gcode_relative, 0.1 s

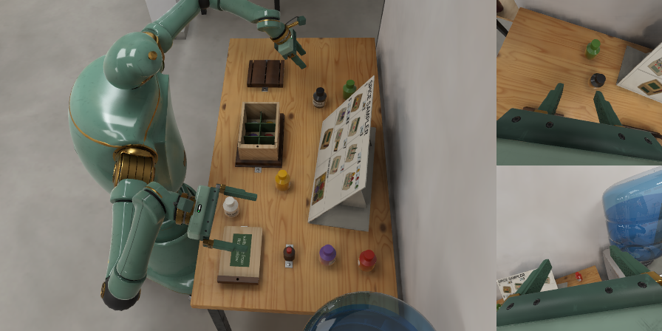R 386 -485 1318, 96 -20 -21, -23 -97 -11, 110. L 597 307 1020, 54 -5 -84, -9 -100 0, 58. Base. Camera 441 -973 2264, -4 56 -83, 100 -5 -8

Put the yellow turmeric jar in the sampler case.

T1 G91 G1 X6.1 Y1.3 Z-9.3 A0.9 B1.1 C0.2 S110.0
